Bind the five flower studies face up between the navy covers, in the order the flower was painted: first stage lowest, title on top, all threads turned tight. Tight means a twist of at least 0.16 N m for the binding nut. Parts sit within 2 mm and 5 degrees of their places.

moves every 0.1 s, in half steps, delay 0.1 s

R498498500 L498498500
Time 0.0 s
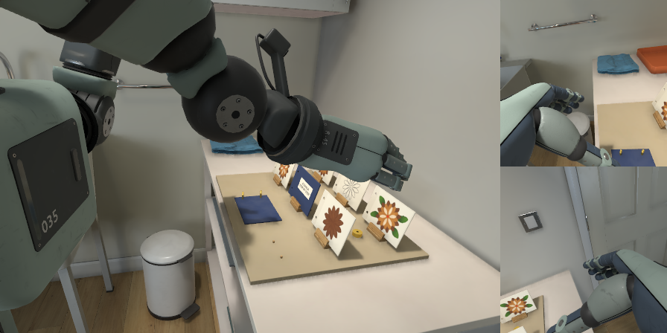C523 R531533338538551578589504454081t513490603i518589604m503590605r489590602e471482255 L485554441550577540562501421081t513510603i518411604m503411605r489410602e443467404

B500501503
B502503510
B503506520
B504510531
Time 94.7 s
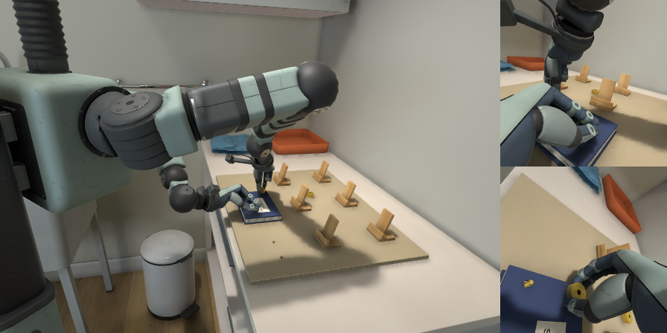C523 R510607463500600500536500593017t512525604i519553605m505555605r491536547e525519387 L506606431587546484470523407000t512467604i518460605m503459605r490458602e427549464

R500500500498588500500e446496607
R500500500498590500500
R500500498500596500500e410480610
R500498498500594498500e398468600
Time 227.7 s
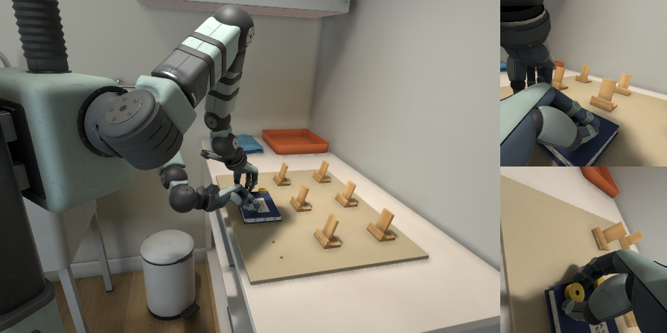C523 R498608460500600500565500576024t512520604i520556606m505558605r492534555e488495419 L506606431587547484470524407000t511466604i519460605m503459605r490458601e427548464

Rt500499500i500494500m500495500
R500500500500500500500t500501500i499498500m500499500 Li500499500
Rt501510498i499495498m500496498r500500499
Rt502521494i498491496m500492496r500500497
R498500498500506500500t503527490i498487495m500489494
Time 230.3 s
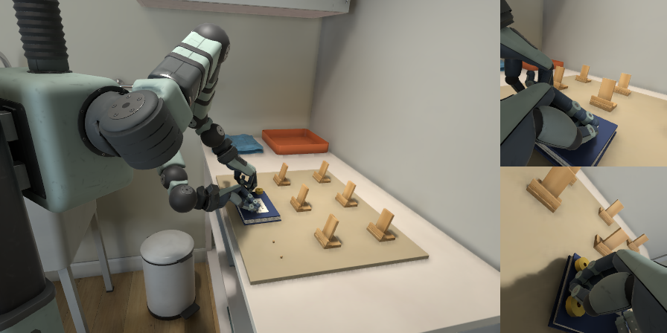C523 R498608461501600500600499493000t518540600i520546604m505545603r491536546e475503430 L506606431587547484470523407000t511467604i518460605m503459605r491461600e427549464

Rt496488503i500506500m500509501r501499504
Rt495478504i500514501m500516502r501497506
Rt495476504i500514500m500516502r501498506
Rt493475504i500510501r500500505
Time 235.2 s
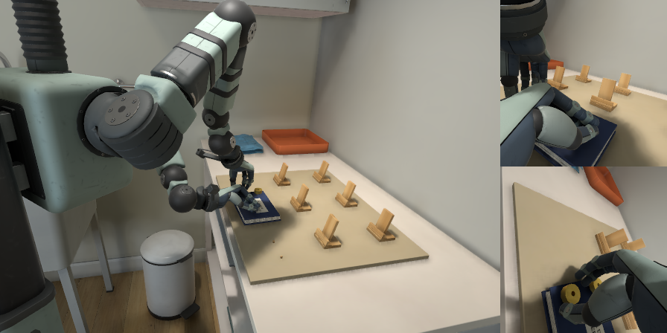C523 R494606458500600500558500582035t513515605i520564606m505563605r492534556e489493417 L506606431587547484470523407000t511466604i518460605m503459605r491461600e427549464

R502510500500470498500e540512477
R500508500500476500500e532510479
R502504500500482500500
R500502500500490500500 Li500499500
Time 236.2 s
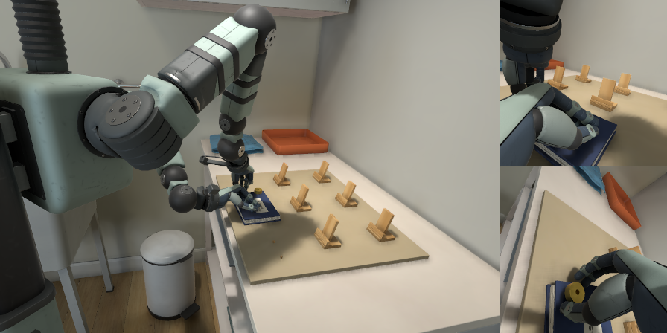C523 R494608458500600500537500593030t513518605i520561606m505561605r492534556e499495411 L506606431587547484470523407000t511466604i518460605m503459605r491461600e427549464

Rt500505500i500493500m500495500
Rt499505500i500498500m500495500
Rt500501499i500497499m500499499
Rt500509497i499494498m500496498r500500499
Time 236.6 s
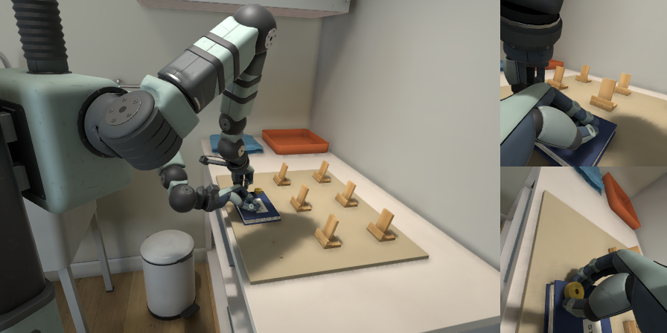C523 R494608458500600500537500593020t513523605i520555606m505556606r492534556e499495411 L506606431587547484470523407000t511466604i518460605m503459605r491461600e427549464

Rt501515495i499490497m500493497r500500497
R500500500500504500500
R500500500500512500500t501514496m500492497
R498498500500522500500r500500498
R498498500500530500500r500500498 Li501498500
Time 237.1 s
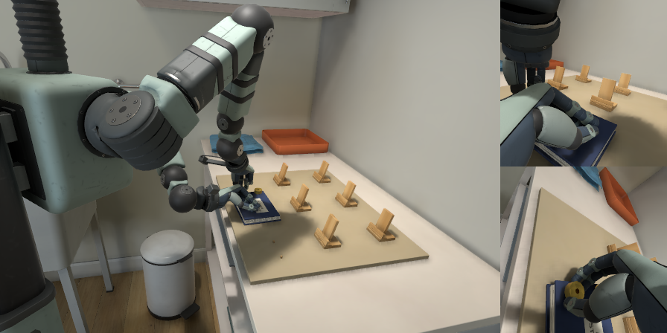C523 R494608458500600500543500590017t512524604i521554606m505555605r492534553e498495412 L506606431587547484470523407000t511466604i518460605m503459605r491461600e427549464

R498500500500532500500t503514496r500500498
R500500500500534500500
R500498498500534500500t506517495i497491497r500500498 Li500498500
R500498498500534500500t507519494i497490497m499491497 Li500498500
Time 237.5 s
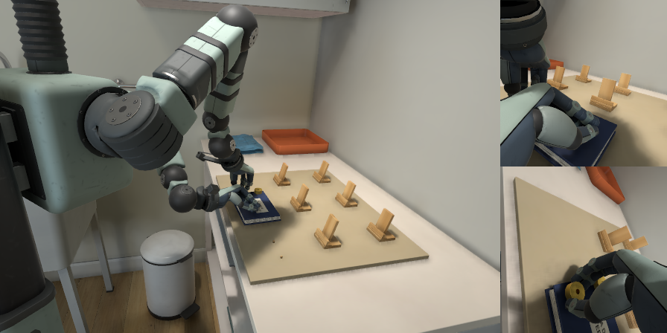C523 R494608458500600500564500577017t510524604i521553606m505554605r492534551e490495418 L506606431587547484470523407000t511466604i519460605m503459605r491461600e427549464

R498500500500534500500t508521493i497488496m499491496r500500498 Li500498500
R498500500500536500500r500501498
R498500500502536500500t509520493
R498500500502532500500t511520493
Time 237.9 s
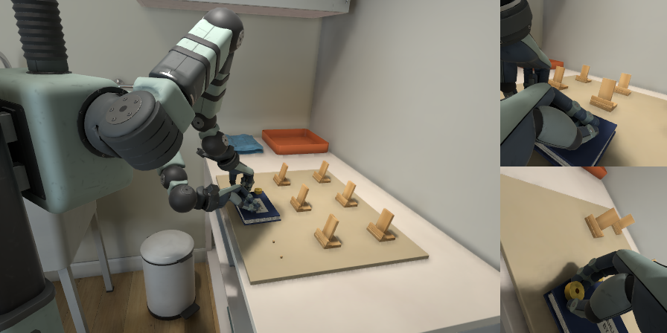C523 R494608458501600500581500558016t508525604i521553605m505554605r492535548e483496423 L506606431587547484470523407000t511466604i518460605m503459605r491461600e427549464

R498500500500524500500
R498500500500518502500t514520493m500490496r500501499
R498500500500510502500
hold
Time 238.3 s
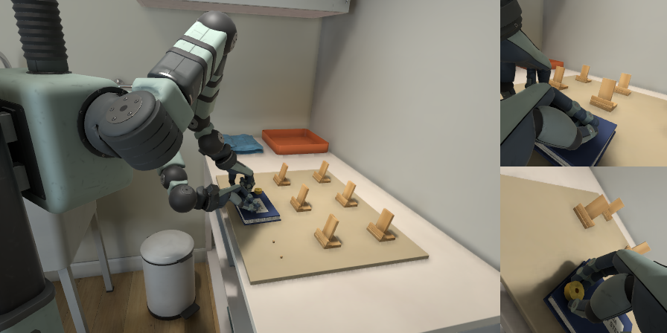C523 R495608458500600500590500544015t507526604i521553606m505554605r492536547e479498425 L506606431587547484470523407000t511466604i518460605m503459605r491461600e427549464

Rt515520492i497487495
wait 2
R498498502500504500500
R498498502500508500500
R496500504500516500500
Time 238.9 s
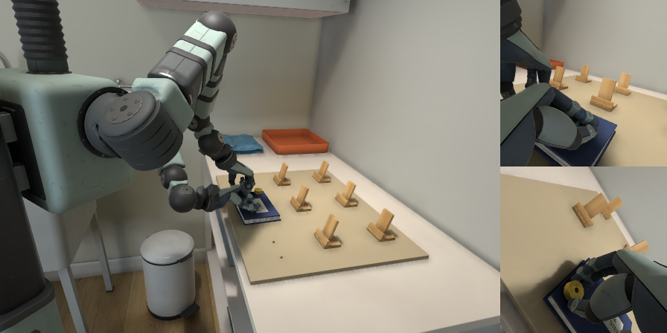C523 R495608457501600500590499543015t508526603i521553605m505554605r492536547e479498426 L506606431587547484470523407000t511466604i518460605m503459605r491461600e427549464

R496500504500522502500t515520493i496486495m500492497
R496498506500524502500
R496498506500522502500
R496500506502518500500
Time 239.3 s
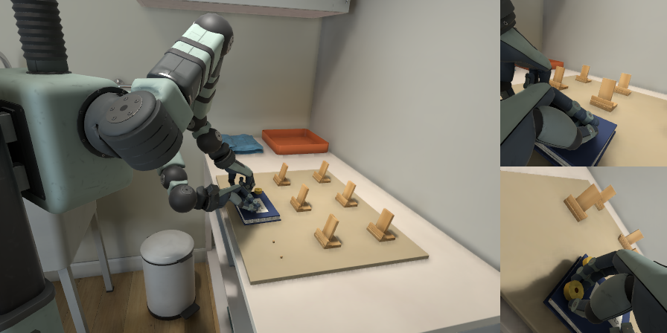C523 R495608458501600499595500530015t506526603i521554605m505553605r492536547e477499427 L506606431587547484470523407000t511466604i518460605m503459605r491461600e427549464

R496500506502512500500
R494498508502506502500
hold
hold
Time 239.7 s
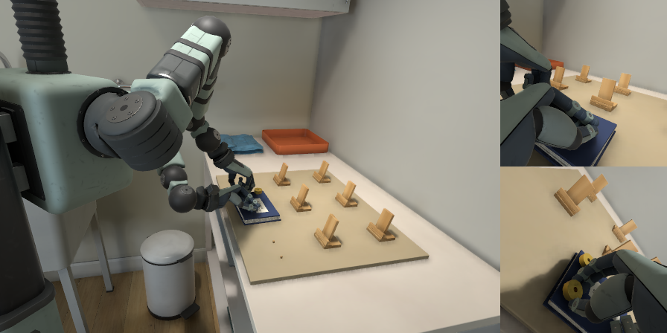C523 R495608457501600499598499521013t507527603i520554606m505551604r492536547e476500428 L506606431587547484470523407000t511466604i518460605m503459605r491460600e427549464

R496498508t509510498i499492498m500498499 Li500499500
R496498506t499500500i501500500m500500501
Rt500499500i500501500m500501500
R496500504 L500514498
Rt502499500i499500500m500501499
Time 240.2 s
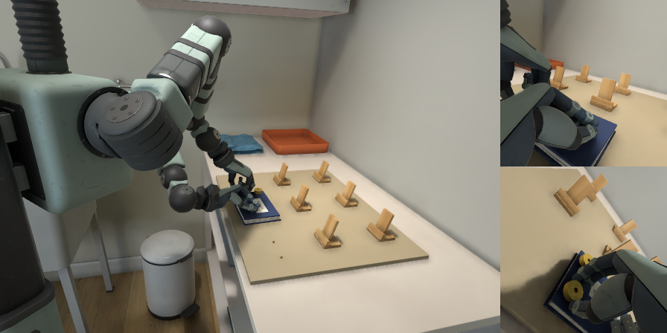C523 R495608457501600500598499521017t505525603i520556606m505553605r492536547e476500428 L506606431587547484470523407000t511466604i518460605m503459605r491461600e427549464

R498500502500498500500t502499500i500501500 L498516498
R498500502500486500500t502495500i500504500m500504500
R498500502500470500500t505491500i500507499m500508500r500499504
R500500502500450502500t505493501m501509500
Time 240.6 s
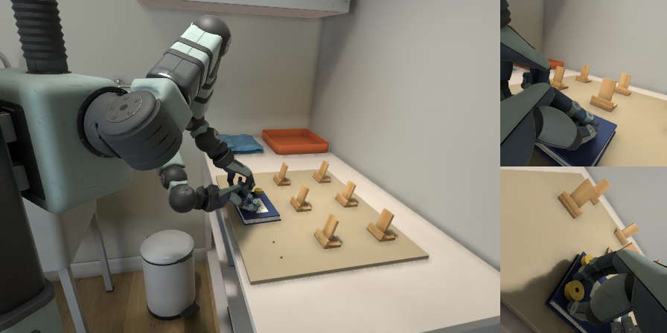C523 R494608458501600500596499528023t507522604i520559606m505557605r492536547e476500428 L506606431587546484471523407000t511466604i518460605m503459605r491461600e427549464

R502500500498436500500i500502499m501508500r500499504 L500518498
R502500498500444500500t502499501i500499500m500501501r500499505
R500500498500460500500t502501500
R502500500500480500500m500497500r500499503
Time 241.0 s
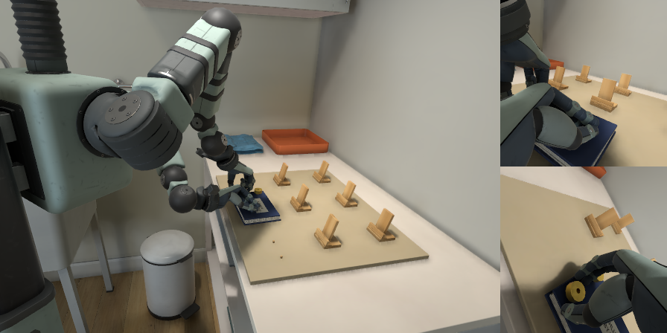C523 R494608458501600500578500563034t511516605i520562605m505564605r492534553e482496423 L506606431587546484471523407000t511466604i518460605m503459605r491461600e427549464

R502500500r500500502
Rm500499500
hold
Rt500501500i500498500m500499500 Li501498500
Rt500504500i500495500m500496500
R502500500i500495500m500495500
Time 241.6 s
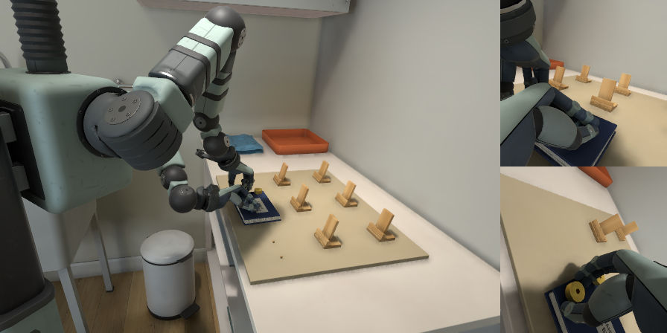C523 R494608458501600500574500567030t513518604i520561605m505561605r492534556e484496422 L506606431587546484471523407000t511466604i518460605m503459605r491461600e427549464

Rt500504500i500495500m500495500 Li500498500
Rt500504500i500495500m500495500 Li500498500
Ri500495500m500495500 Li500498500
Rt500499500i500499500m500499500
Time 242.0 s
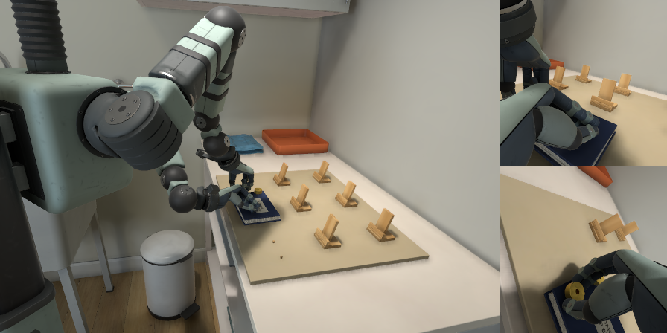C523 R494608458501600500574500567020t513522605i520555606m505555606r492534556e484496422 L506606431587546484471523407000t511466604i518460605m503459605r491461600e427549464

Rt501511497i499495498m500495498r500500499
Rt502522492i498490496m500490495r500500497
Rt503530487i498486494m499486493
Rt503528488i498486495
Ri498485495m499486494r500500498
Rt500520493i498489497m500489496r500500498
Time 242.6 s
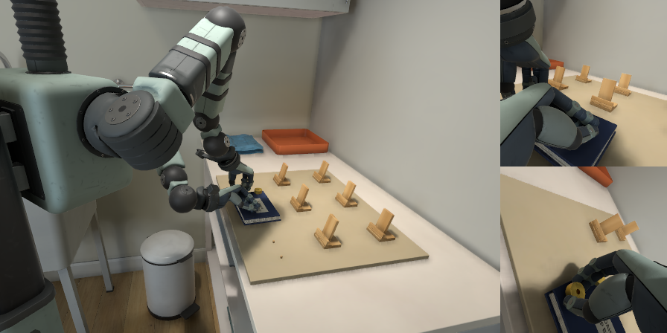C523 R494608458501600500574500567016t514525604i520553605m504554605r492534553e484496422 L506606431587546484471523407000t511466604i518460605m503459605r491461600e427549464

Rt499518494i499490497m501490496r500500498
R502500498r500500498
Rr500500498
Rt499522492i498489496m499489495r500500498
Rt500525490i497487496m499488495r500501498
Rt500528488i497486495m499486494
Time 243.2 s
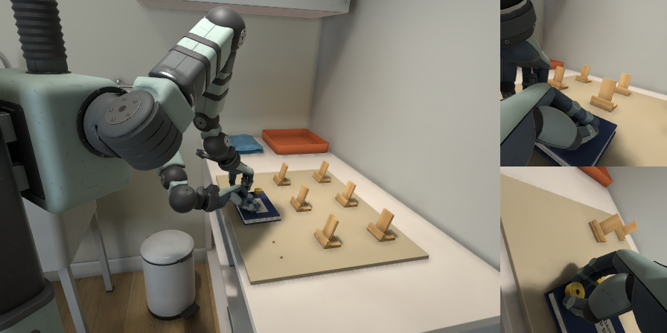C523 R494608458501600500574500567016t514525604i520553605m505554605r492534549e484496422 L506606431587546484471523407000t511466604i518460605m503459605r491461600e427549464

R502500498500504500500
R502500498500510500500r500501499
R500500500500518500500
R500500500500526500500
R500500500500530500500
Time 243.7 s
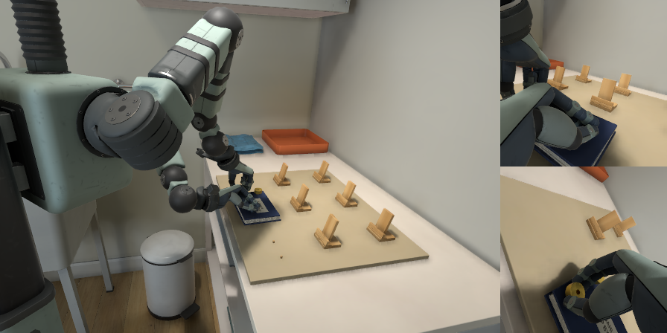C523 R494608458501600500579500561016t513525604i519553605m505554605r492536547e482496423 L506606431587546484471523407000t511466604i518460605m503459605r491461600e427549464

R502500498500530502500t501520493i499490497m500489495
R502500498500528502500t502518494i499491497
R502500498500528500500t503521492i499490496m499487494
R500500498500522500500t505525490i498489496m499485493 Li500499500
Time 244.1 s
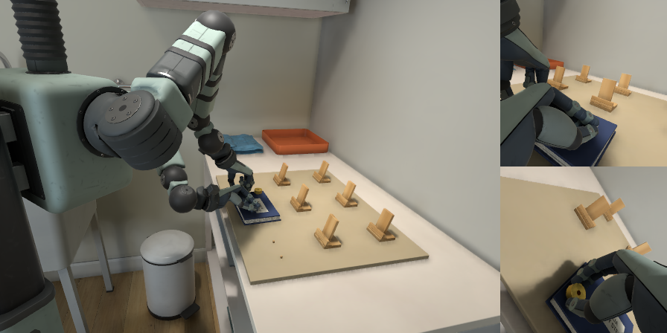C523 R494608459500600500590500543016t510525604i520552605m506555605r492536547e479498426 L506606431587546484471523407000t511466604i518460605m503459605r491461600e427549464

R502500498500514500500t507527488i498489495m499484492
R502500498500508500500i498489496
hold
Rt509527488
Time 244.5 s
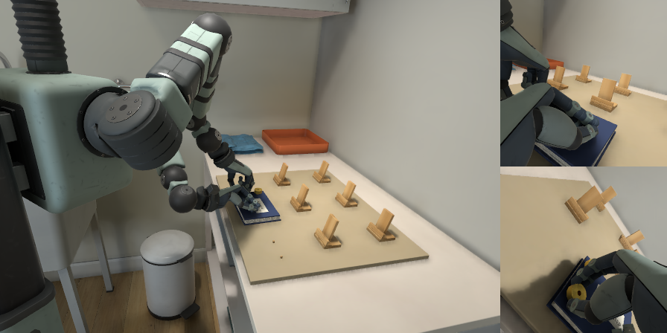C523 R494608459500600500595500532015t508525603i520550604m507555605r492536547e477499427 L506606431587546484471523407000t511466604i518460605m503459605r491461600e427549464

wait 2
R502500498500504500500
R502500498500510500500
R502500498500516500500t509527489m497482492
R502500498500520500500
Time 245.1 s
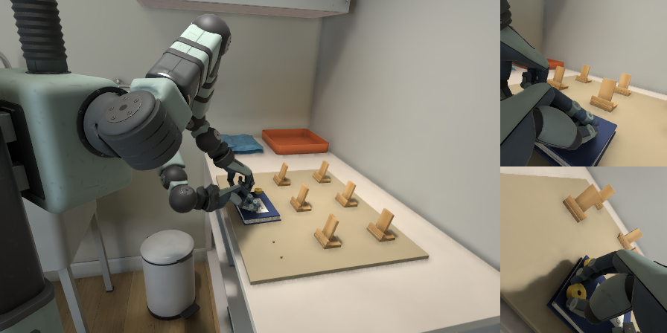C523 R494608459501600500596499528015t510526603i521550605m507556605r492536547e476499428 L506606431587546484471523407000t511466604i518460605m503459605r491461600e427549464

R502500496500524502500
R502500494500524502500t510527488
R504500494498520500500
R502500494498514500500
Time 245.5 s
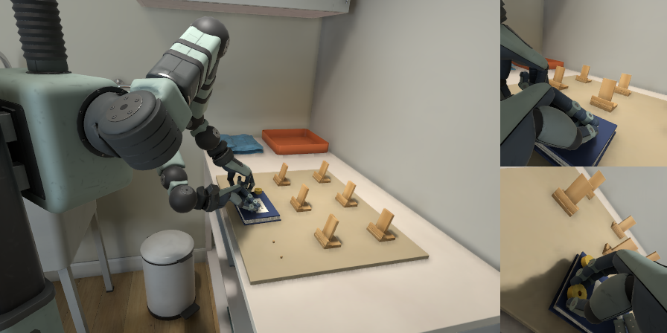C523 R494608459500600500599500514015t510525604i520549604m505556606r492536547e475501429 L506606431587546484471523407000t511466604i518460605m503459605r491461600e427549464

R502500496
Li501498500
hold
Rt511527488
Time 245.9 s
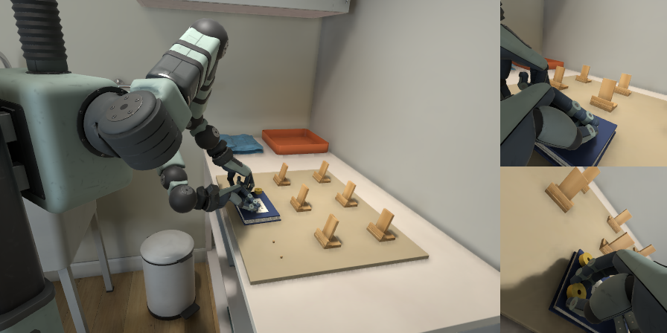C523 R494608459500600500600500508015t510526604i521550605m504556605r492536547e475501429 L506606431587546484471523407000t511466604i519460605m503459605r491461600e427549464

Rt509521492i497492497m501486494 Li500498500
R502500494t503507498i499497499m500495498 Li500498500
Rt499500500i500501500m499500500 Li500498500
R502500494t500499500m499500500 Li500498500
Rm500501500
Rt500499500i499500500
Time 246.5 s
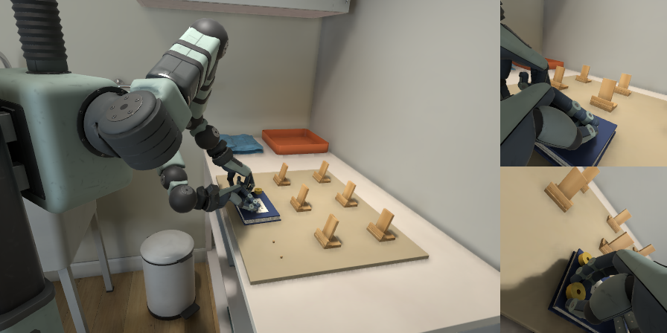C523 R494608458500600500600500508018t510524604i522553605m503557606r492536547e475501429 L506606431587546484471523407000t511466604i518460605m503459605r491461600e427549464

R502502496500498500500t500498500i499502500m500503500
R502502496500484500500t501493500i500507500m500506500r500499502
R502500496500464500500i499509499m501505499r500499504e518490490
R502500500500434500500t502496500i499508499r500499504
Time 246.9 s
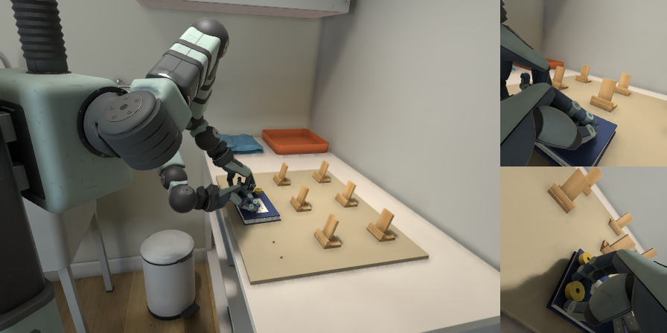C523 R494608458501600499599500516027t511520604i522558605m503561606r492535548e475501429 L506606431587546484471523407000t511466604i518460605m503459605r491461600e427549464

R502500500500410500500i498503500m501500500r500499505
R500500498500406500500m501499500r500499504
R500500498500410500500i499498501r500499504e545474459
R502502500500414500500e523474468
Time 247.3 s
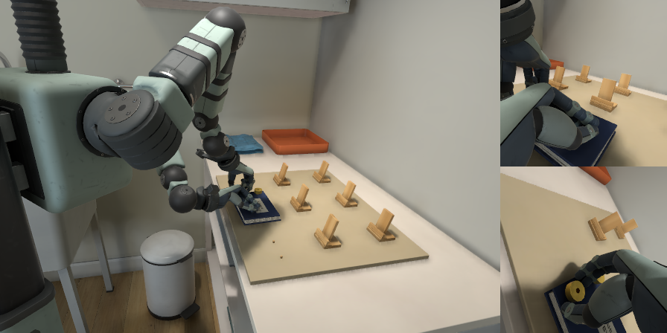C523 R494608458500600499570500571033t512517604i520563605m505562605r492534554e484496422 L506606431587546484471523407000t511466604i518460605m503459605r491461600e427549464

R502500500500418500500e525484472
R502498500500422500500
R502498502500434500500
R502500500500450502500
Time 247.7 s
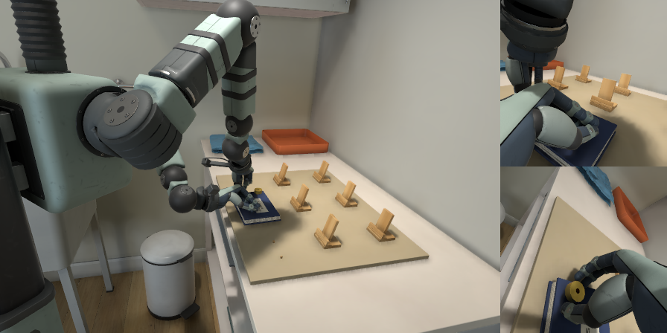C523 R494608458501600500519500598032t512517604i520561606m505562605r492533556e492493415 L506606431587546484471523407000t511466604i518460605m503459605r491461600e427549464

R500500500500470502500
hold
hold
hold
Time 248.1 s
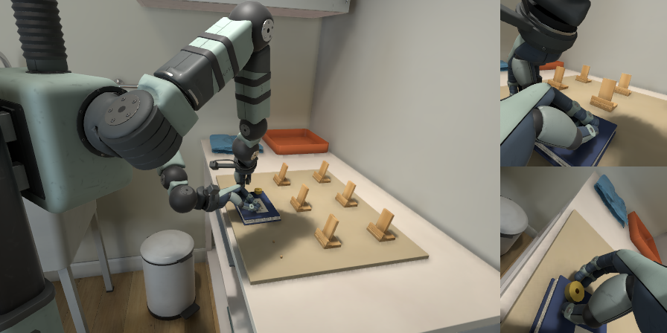C523 R494608458500600500500500600032t512517604i520561606m505562605r492533556e498494411 L506606431587546484471523407000t511466604i518460605m503459605r491461600e427549464

hold
R502502500
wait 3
Rt501502501i500496500m500497501
R498500500t501504501i500494500m500496501
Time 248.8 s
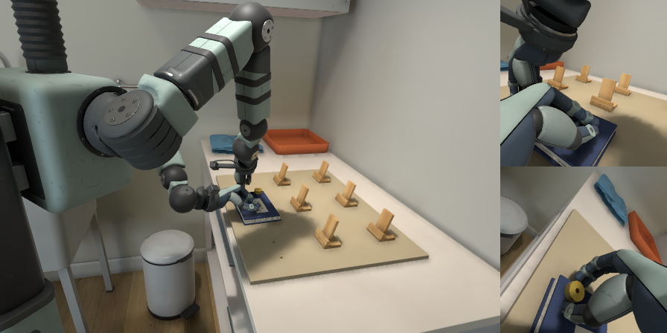C523 R495608458500600500501500600032t512517604i520561606m505562605r492533556e498494411 L506606431587546484471523407000t511466604i518460605m503459605r491461600e427549464

Ri500494500m500495500
Rt500505500i500494500m500494500
Rt500506500i500494500m500494500
Ri500499500m500494500 Li500499500
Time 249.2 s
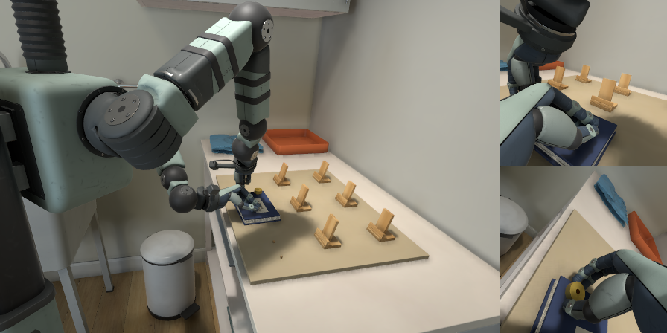C523 R494608458500600500501500600021t513521605i520555606m505556606r492533556e498494412 L506606431587546484471523407000t511466604i518460605m503459605r491461600e427549464

Rt500505499i500496499m500497499
R500500498500502500500t501514496i499492497m500494497r500501498
R500500498500516500500t502520493i498488496m500491495r500500497
R500500500500532500500t501516495i498490497m500492496
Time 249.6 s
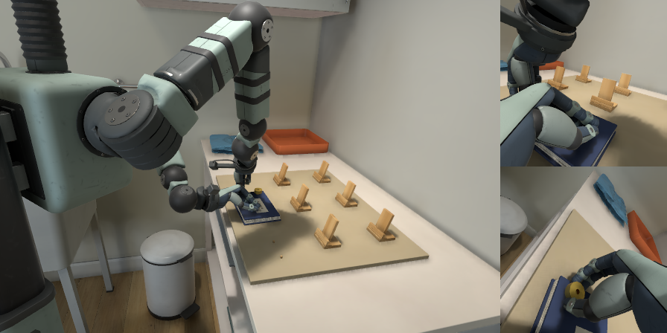C523 R494608458500600500503500600018t513523605i520554606m505554606r492534555e498494412 L506606431587546484471523407000t511466604i518460605m503459605r491461600e427549464

R500500500500556500500t502515495r500500498e462492523
R500500500500574500500i499491497r500500498e466498525
R502500500500582500500i499492497r500500498e473510529
R504500498500584500500t504516494m499489495r500500498
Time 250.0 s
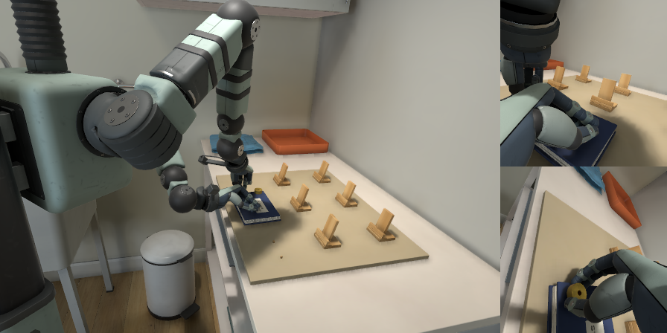C523 R494608458500600500545500589016t511525604i520551605m506556606r492534552e492493416 L506606431587546484471523407000t511466604i518460605m503459605r491461600e427549464

R506498498500588498500t506518494i498493498m498487495r500500498
R506498496500592498500t508520493i498493498m498485494r500500498
R508500492498582498500m498484493r500501498
R508500490498562500500t502517494i499495498m499481492
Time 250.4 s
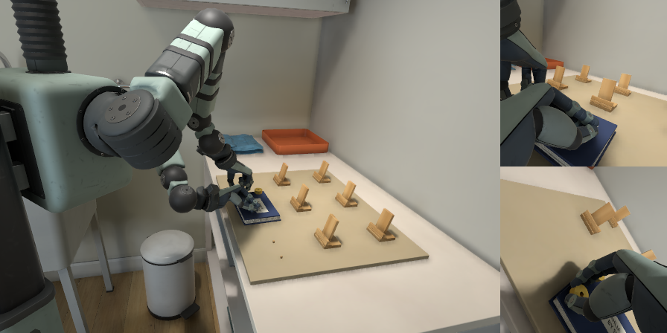C523 R493608459500600501589500545010t515529603i519547604m505557606r492534549e478497425 L506606431587546484471523407000t511466604i518460605m503459605r491461600e427549464

R508500486498538500500t497511496i499496498m499480491r500501499
Ri500497499r500501499
Rt496511496
Ri500499500 Li501498500
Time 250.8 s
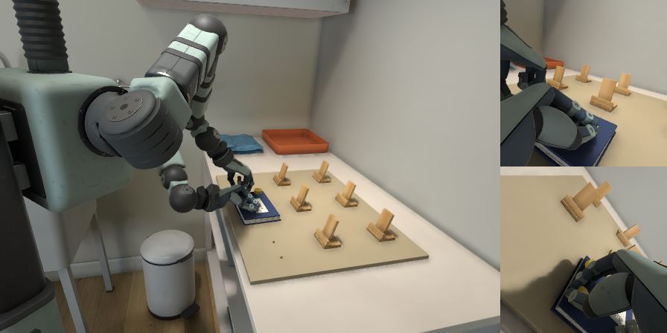C523 R494608460500600501597500524005t517532603i519543603m505556606r492535548e474499428 L506606431587546484471523407000t511466604i518460605m503459605r491462600e427549464

Rt495512495r499501499
Rt497506498m500490496
Rt500501500i500500499m501500500r500499500 Li500498500
Rt500499500i500501500m500501500r501499501 Li500498500
Ri500501500 Li500498500
Rt499499500i500501500m499500500
Rt499499500i500501500
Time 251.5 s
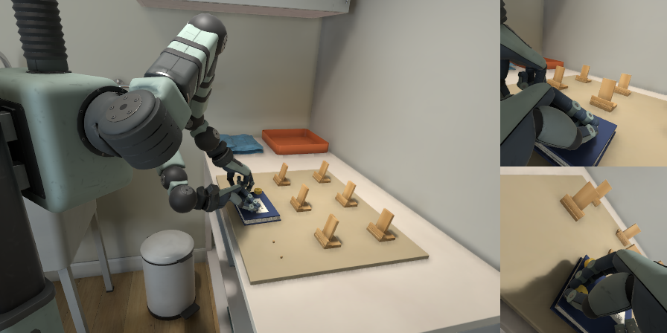C523 R493608459500600501597500524009t518531603i520545603m505559606r492535548e474499428 L506606431587546484471523407000t511466604i518460605m503459605r491462600e427549464

Rt499494500i500506500m500503499
Rt496487501i500515501m500507498r500499504
Rt496488501i500518501
R510500490t496492501i500519502r500499505
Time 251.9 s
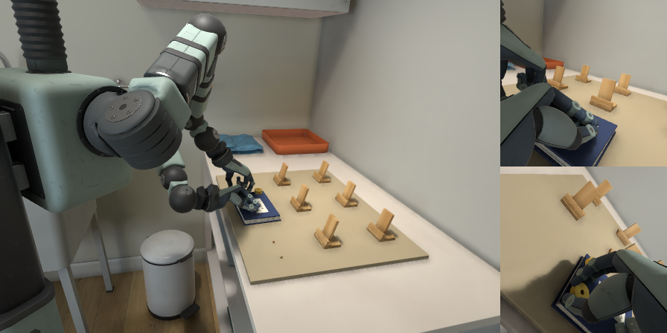C523 R493608459500600500597500524023t516523603i521553604m505563605r492534550e474499428 L506606431587546484471523407000t511466604i518460605m503459605r491461600e427549464

Ri499509501m500499500r499500504
Ri499500501m500497501
Ri500496500m500496500r500500502
Rm500497500
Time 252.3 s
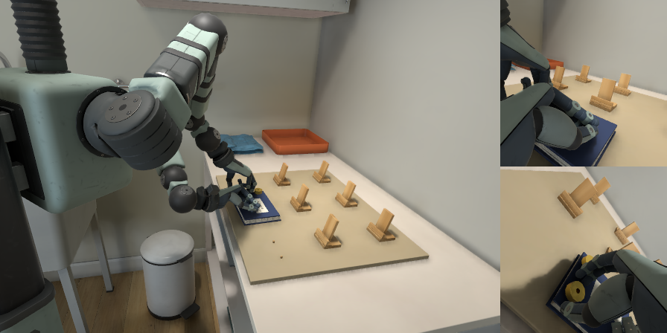C523 R494608458500600500597500524034t513517604i520565605m505564605r491534554e475499428 L506606431587546484471523407000t511466604i518460605m503459605r491461600e427549464

hold
hold
R502500500500486500500e512500496
R502500500500466500500
R504500498500442500500
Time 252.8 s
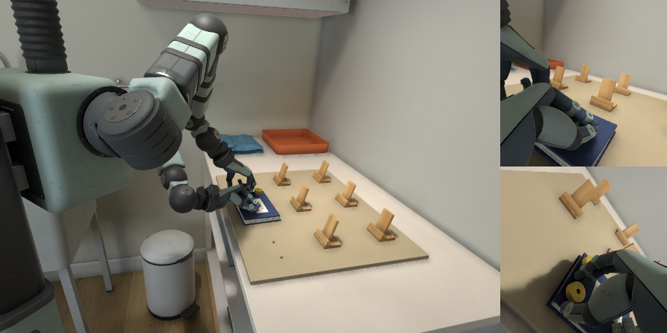C523 R494608458500600500596500528032t513517604i520562605m505561605r492534555e475499428 L506606431587546484471523407000t511466604i518460605m503459605r491461600e427549464

R504500498500422500500
R502502498500412500500
R502502498500414500500e553480457
R502500498500432500500
